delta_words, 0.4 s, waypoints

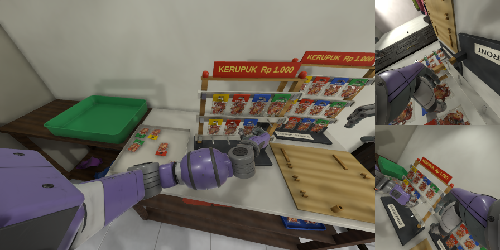R 462 228 245, -20 91 37, -44 -42 79, 30, tips 15 24 124, 21 69 125, 3 69 125, -12 70 121. L 262 365 395, 1 17 99, -100 -3 2, 47, tips 15 -16 125, 24 -79 125, 6 -78 125, -10 -41 61. Base. Head 29 40. Camera 1271, 0 64 76, 100 0 0

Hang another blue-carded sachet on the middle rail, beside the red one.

R near 1 tipaway 0t500499500i500502500m500500500r499500501 L right 1 down 2 near 1 open 2t500502500i500498500m500498500r500500500 B500500500 E500500
